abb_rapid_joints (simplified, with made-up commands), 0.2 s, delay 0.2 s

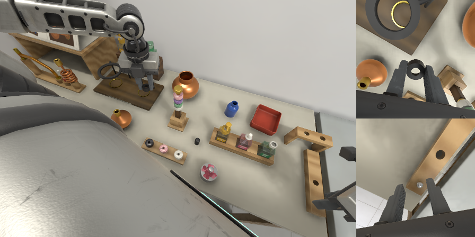R joints 64 64 -86 120 -110 79 -2, 351 -252 63, 0 0 -100, 86 -51 0, 35. L joints 107 85 -121 122 -96 77 71, 332 363 127, 0 1 -100, 55 -83 0, 27. Torso joints 394. Base. Head 37 57. Camera 96 42 503, 43 33 -84, 60 -80 0
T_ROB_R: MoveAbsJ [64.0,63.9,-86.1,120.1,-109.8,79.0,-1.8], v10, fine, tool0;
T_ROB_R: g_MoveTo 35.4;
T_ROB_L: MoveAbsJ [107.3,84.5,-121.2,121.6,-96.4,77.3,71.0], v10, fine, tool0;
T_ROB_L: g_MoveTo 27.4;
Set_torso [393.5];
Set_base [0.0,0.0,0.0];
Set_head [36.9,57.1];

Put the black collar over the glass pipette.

T_ROB_R: MoveAbsJ [63.5,66.0,-86.1,120.0,-109.8,78.0,-3.8], v50, fine, tool0;
T_ROB_L: MoveAbsJ [109.1,64.7,-119.4,116.4,-88.4,75.4,92.9], v400, fine, tool0;
T_ROB_L: g_MoveTo 22.9;
Set_torso [392.5];
Set_base [0.1,0.0,0.0];
